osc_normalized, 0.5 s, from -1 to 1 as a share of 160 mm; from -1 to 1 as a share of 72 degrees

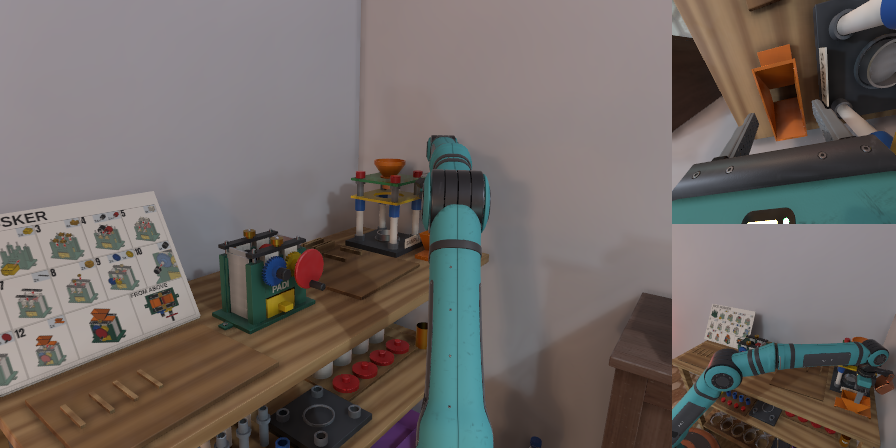R 572 -770 102, 0 0 -100, 100 6 0, 76. Base. Camera -149 453 464, 66 -70 -26, -73 -69 0

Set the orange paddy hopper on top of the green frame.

[0.005, 0.000, -0.199, 0.000, 0.000, 0.000, -0.38, 0.000, 0.000, 0.000]
